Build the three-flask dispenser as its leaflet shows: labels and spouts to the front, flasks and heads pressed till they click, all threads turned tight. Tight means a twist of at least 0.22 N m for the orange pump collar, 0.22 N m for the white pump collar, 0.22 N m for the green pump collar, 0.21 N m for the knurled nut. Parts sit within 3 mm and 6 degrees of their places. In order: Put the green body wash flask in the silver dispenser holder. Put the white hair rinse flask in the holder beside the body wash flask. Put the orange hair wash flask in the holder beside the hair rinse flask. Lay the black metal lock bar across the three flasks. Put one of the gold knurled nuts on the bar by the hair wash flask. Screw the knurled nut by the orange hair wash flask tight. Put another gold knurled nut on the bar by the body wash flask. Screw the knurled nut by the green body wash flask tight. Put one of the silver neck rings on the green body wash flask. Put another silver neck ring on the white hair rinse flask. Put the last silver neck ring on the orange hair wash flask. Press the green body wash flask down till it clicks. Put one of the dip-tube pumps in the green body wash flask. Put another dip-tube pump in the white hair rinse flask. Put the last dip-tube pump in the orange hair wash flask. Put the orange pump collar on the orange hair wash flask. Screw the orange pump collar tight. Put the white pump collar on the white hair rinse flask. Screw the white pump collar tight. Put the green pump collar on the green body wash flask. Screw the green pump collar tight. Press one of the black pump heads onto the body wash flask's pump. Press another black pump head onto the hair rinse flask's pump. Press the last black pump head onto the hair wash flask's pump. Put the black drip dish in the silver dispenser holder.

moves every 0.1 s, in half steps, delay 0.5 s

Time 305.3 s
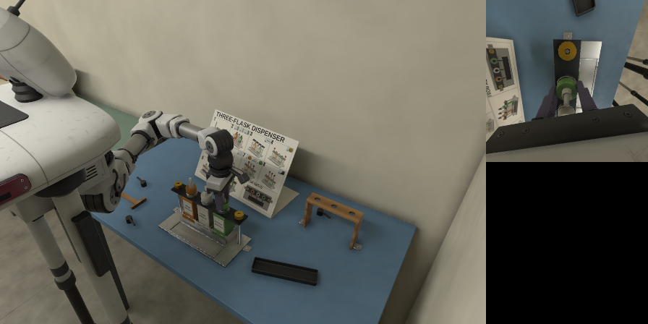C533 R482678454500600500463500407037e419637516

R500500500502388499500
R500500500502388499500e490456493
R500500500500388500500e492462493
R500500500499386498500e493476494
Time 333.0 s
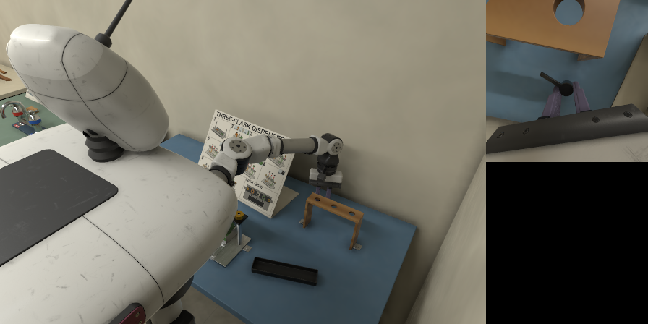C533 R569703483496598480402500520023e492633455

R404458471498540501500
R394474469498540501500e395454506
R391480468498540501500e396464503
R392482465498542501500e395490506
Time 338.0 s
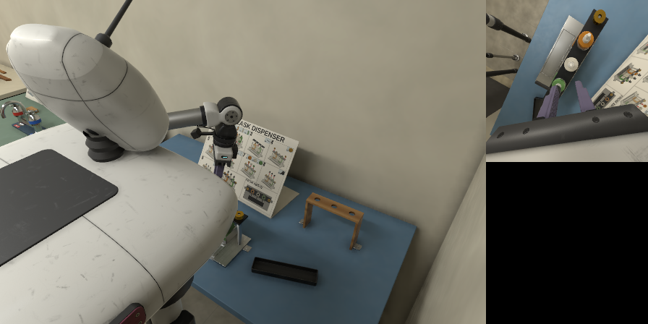C533 R475658464481598498488500599033e403610436

R429546582500514496500
R428548578500514496500
R424548576500514496500
R420548571502514495500
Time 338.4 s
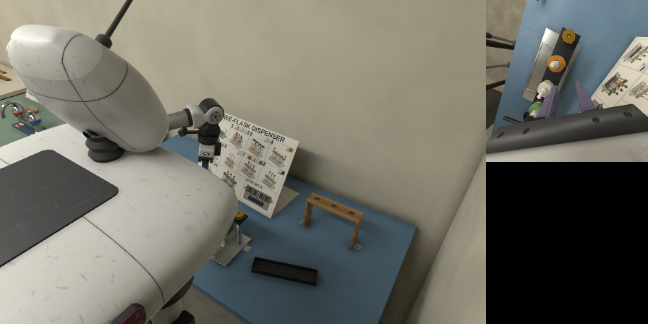C533 R462666482485599499497500600033e397615433

R418546567502514495500
R414546563500514496500
R411546560500514496500
R406546553500514496500
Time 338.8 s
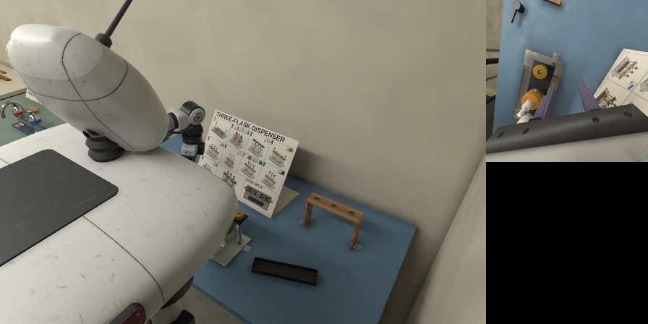C533 R448676498489599500507501600042e393623433

R403546548499514494500
R401544544499514494500
R403544543500514496500
R403546543500514496500
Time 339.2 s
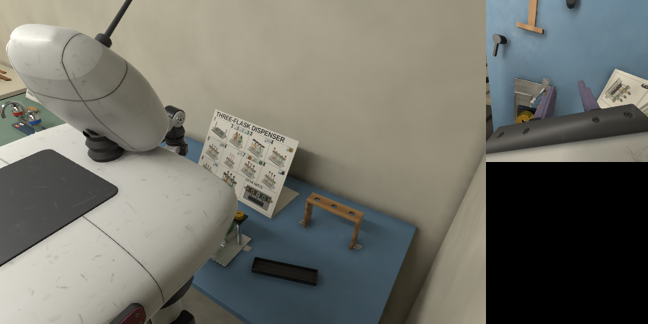C533 R430685511493600500517501599042e391630432

R409550541500514496500
R429548532501510497500
R454542521500506500500
R479524512
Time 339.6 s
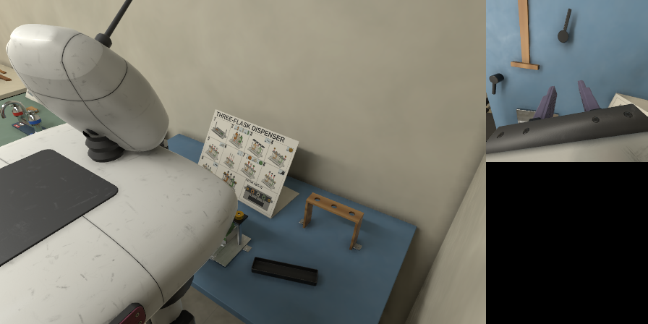C533 R413693519497600500525501597042e391637433

R494510505
hold
hold
R497516499
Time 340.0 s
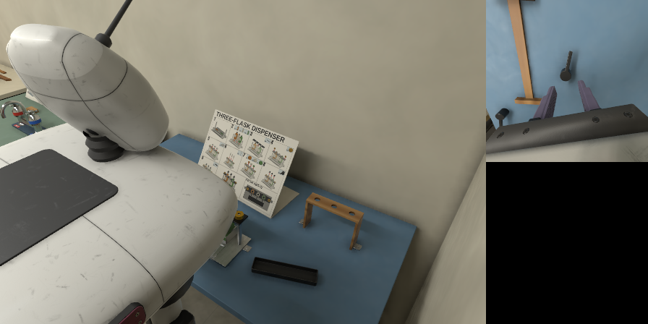C533 R395703526500600500534500594042e394642436

R496530500
R496540500
R498534501
R500522500
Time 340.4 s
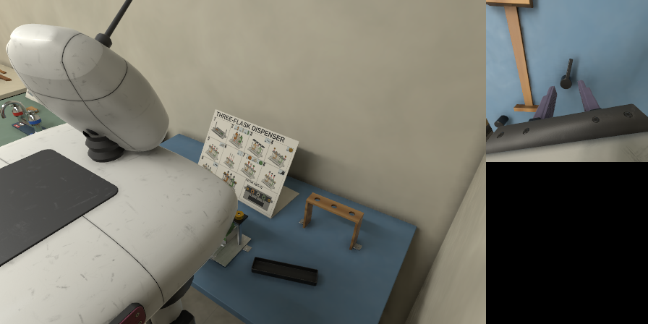C533 R392706528500600500535500594042e396644438

R500508500
hold
hold
R500500500502500499460
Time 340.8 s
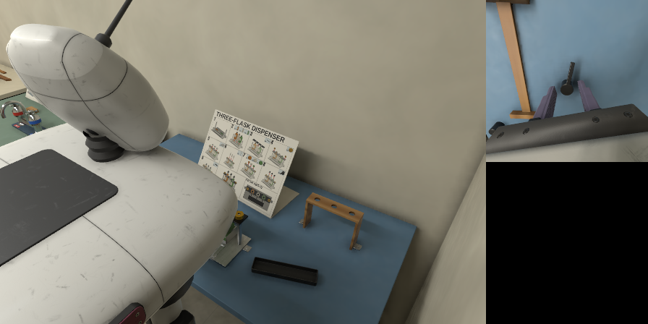C533 R391712528500600500535500594042e396646438

R500500500502500499460
R500500500500500500460
R501500502500500500467
hold
R500500500
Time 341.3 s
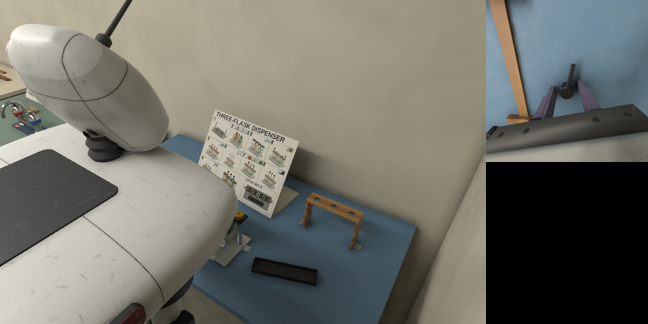C533 R391714528500600500535500594042e396648438

hold
hold
hold
hold
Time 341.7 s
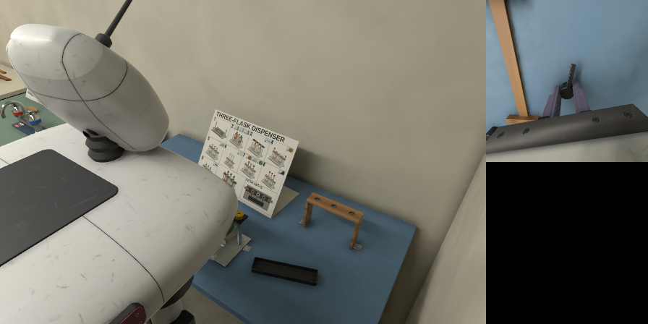C533 R391714528500600500535500594023e396648438

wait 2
R502476499500496500500
R505450496500490500500
R515422485500476500500
R531414471500464500500
R547414459500456500500
R560426449497452499500
R570438440497452499500e472470462
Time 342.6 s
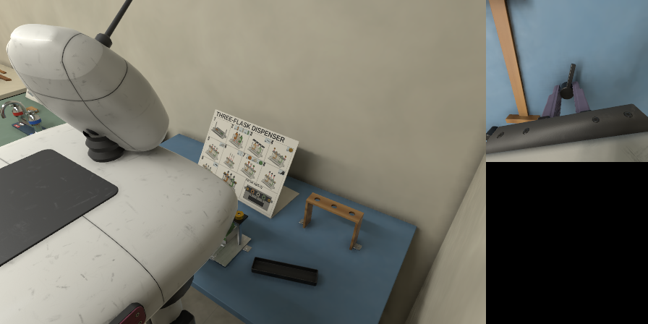C533 R391712528500600501534499594022e395647438

R574448436499452498500e472476462
R577452432499454498500e475478465
R577452432499452498500
R577456432498452501500
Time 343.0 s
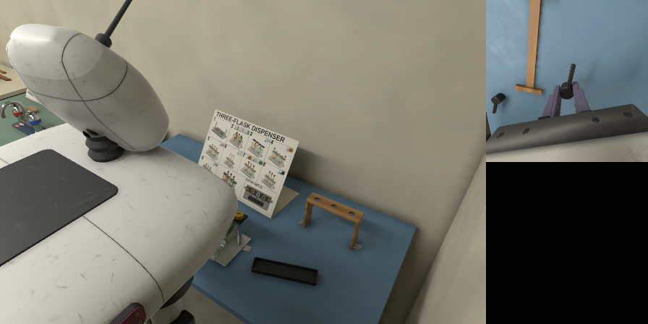C533 R397696523499600501512499599022e390639432

R578456434500452500500
R578456434499454498500
R577454432499454498500
R577454432497452499500
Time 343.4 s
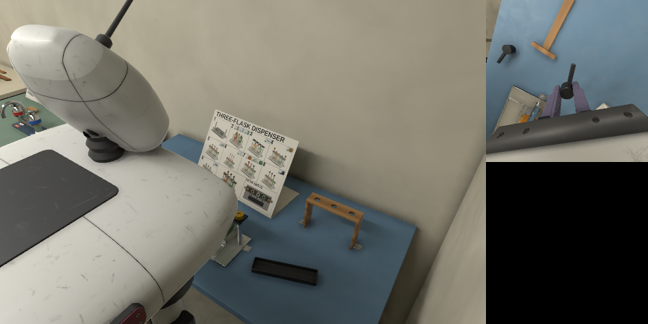C533 R412684511500600501479499598022e385633425

R580454433499452498500
R580454433499452498500
R578454434500454500500
R578454434500454500500
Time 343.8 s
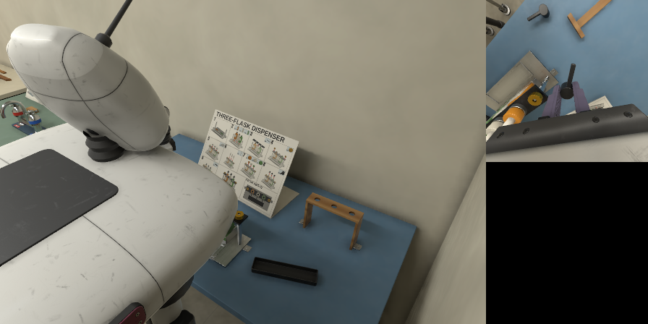C533 R428675497499600501448499585022e383626420

R578458434499452498500
R578472434499454498500e519472509
R573490439499458498500e516496521
R553516457499470498500e512508521
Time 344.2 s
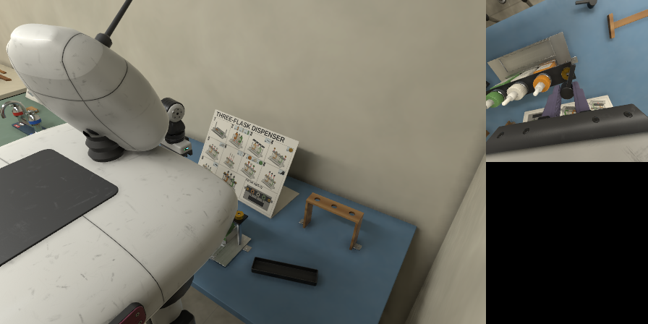C533 R442667486500600501426499567022e384618418

R529532476499482498500
R509528491
R502512499500498500500
hold
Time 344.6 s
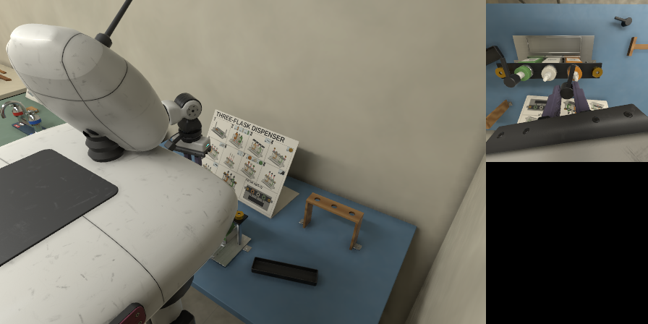C533 R460658471500600501406499535022e388608418

R500500500
R500500500
R500508500
R500518500500498500500
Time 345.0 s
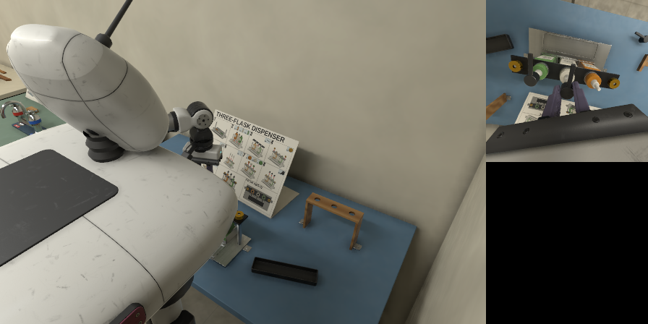C533 R467662464500600500402500521022e389610421

R500526500
R500526500
R500524500
R500526500
R500524500
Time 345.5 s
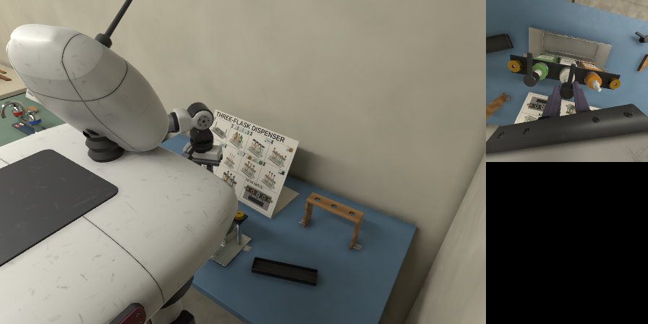C533 R467663465500600500402500521022e389610421

R500516500
hold
hold
R500512500
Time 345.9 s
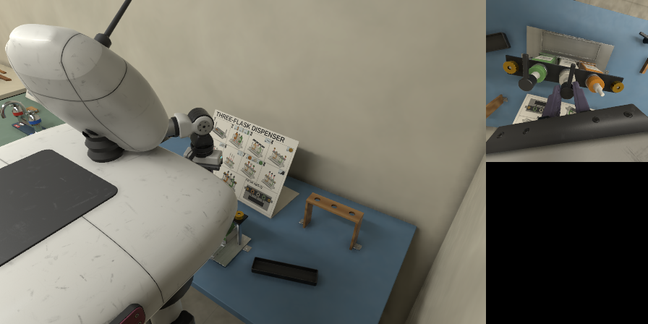C533 R467667464500600500402500520022e388611421

R500508500
R500506500
R500502500500500500511
hold
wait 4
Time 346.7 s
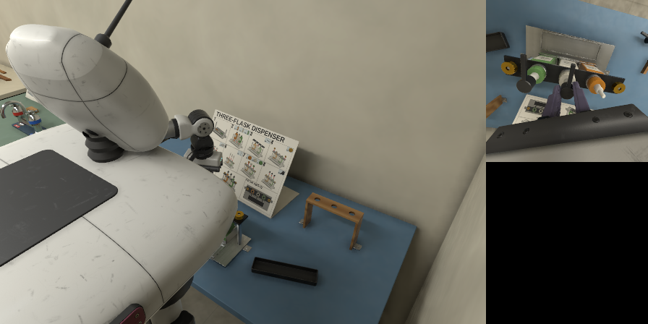C533 R467668464500600500402500520022e388612421

R500480500
R498458501
R490444507500494500500
R478446514499488498509
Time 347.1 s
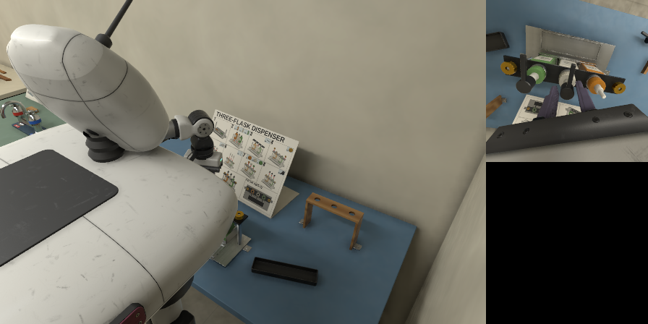C533 R467668464500600501402500520033e388612421

R458462528498478501500
R444482536498470501500
R435500540500466500500
R437510539500468500500
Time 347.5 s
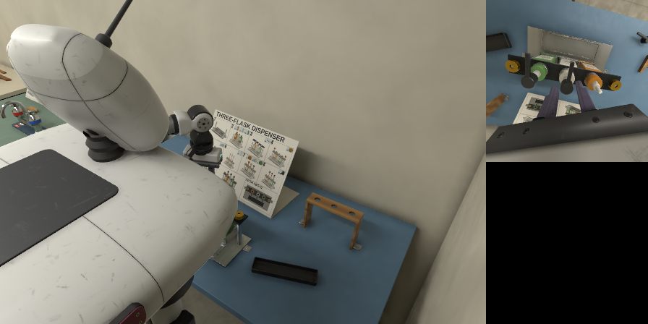C533 R467663465500600501402500520033e389610421

R449516532501478502500
R466520522501488502500
R483514510
R493506503
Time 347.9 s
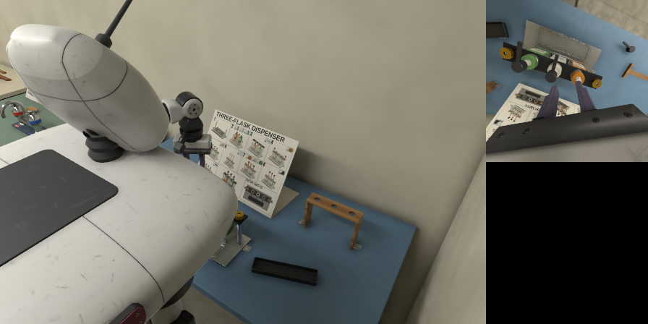C533 R458656470500600500400500503040e387607416

R500500500500500500500
hold
hold
Re494522507
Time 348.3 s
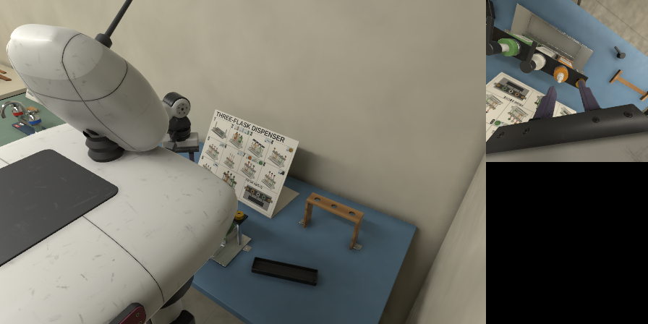C533 R448659476500600500401500489042e385609413

R500500500e492534512
Re493528510
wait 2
B498500500
B488501500
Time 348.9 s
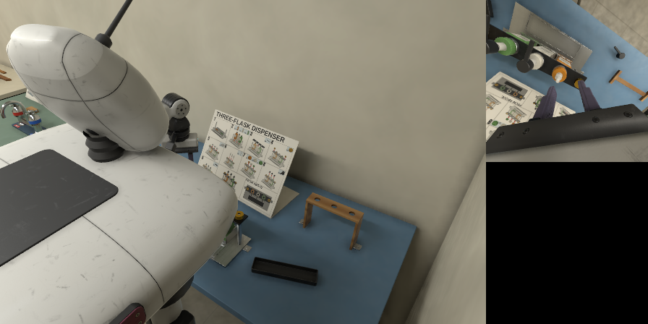C533 R448659476500600500401500489042e384610414

B473502500
B457503500
B447503500
B445503500
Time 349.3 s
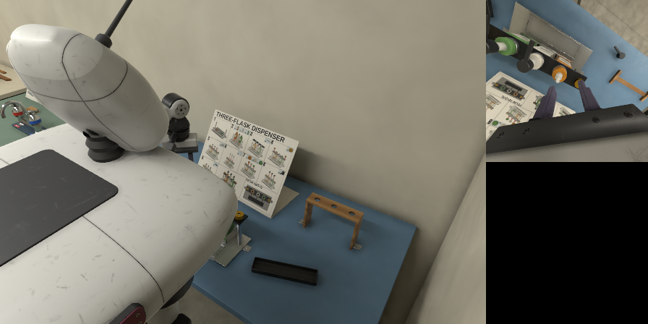C533 R448659476500600500401500489042e383614415

B451503500
B465502499
B483501499
hold
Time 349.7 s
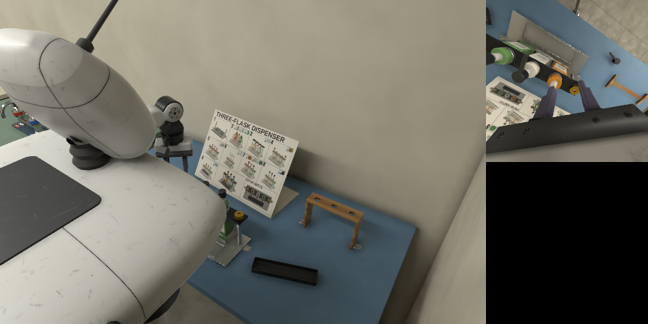C533 R442660469500600500401500489042e377614408

hold
hold
hold
hold
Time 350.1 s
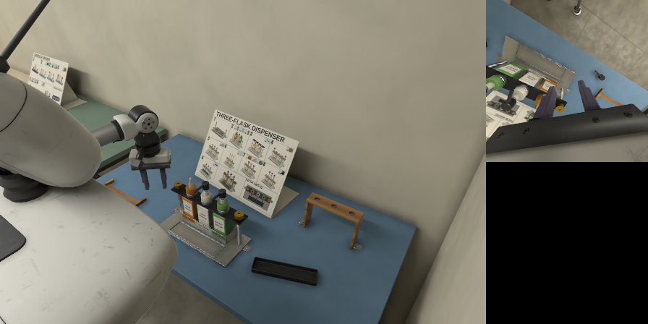C533 R430659454500600500401500489042e365614392

hold
R490490507500496500500
R475484513500492500500
R457510526500484500500
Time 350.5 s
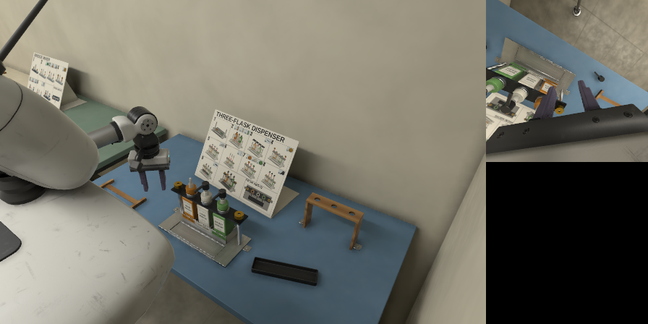C533 R429660453500600500401500489042e364614392

R441548535500476500500
R431576542500472500500
R431582542500470500500
R432584539500470500500
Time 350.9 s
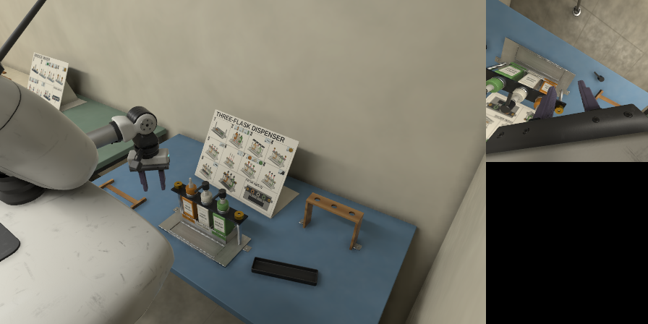C533 R428659453500600500401500488042e364614392

R432582539501468502500
R433584541501468502500
R435586540503470501500
R441592535502470499500
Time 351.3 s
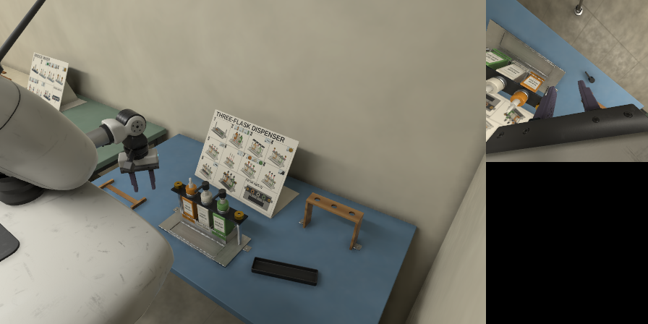C533 R417666460500600500404500474042e362617390

R451594529502472499500
R471582519501480502500
R485562511501488502500
R495534504
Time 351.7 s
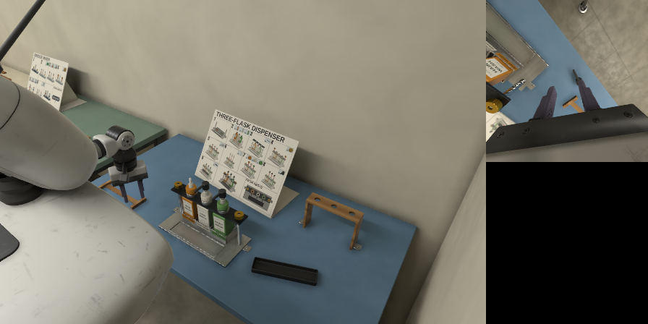C533 R403683468500600499412500453042e360625390

hold
hold
hold
R497514499
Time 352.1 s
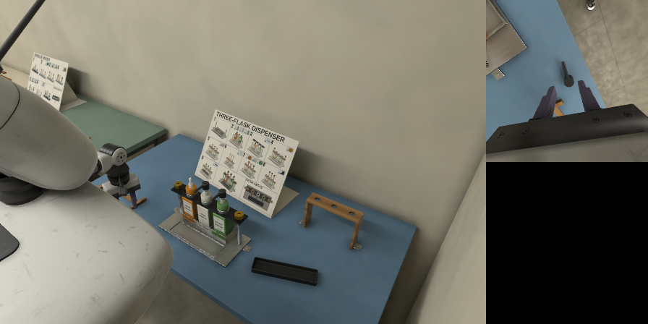C533 R393702474500600499422500437042e359634391

R496530500
R496538500
R500534500
R502520499502500499500
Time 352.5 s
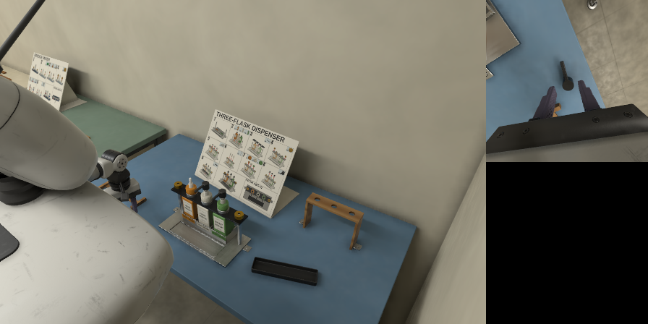C533 R392706474500600500424500436042e359637392

hold
hold
R500500500
R500500500500500500487
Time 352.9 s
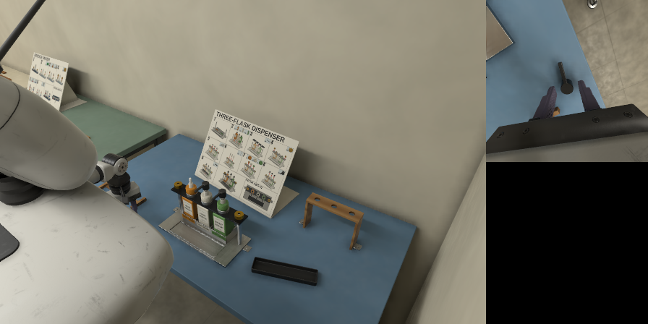C533 R392711474500600500424500436042e359639392

R498502501501498502500
R496502502499498503460
R498500501498498501460
R500500500500500500460
R500500500500500500472
hold
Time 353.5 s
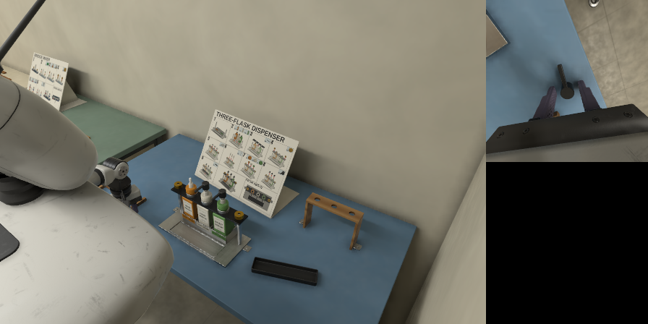C533 R392713474500600501424501436042e359640391

R500500500
hold
hold
hold
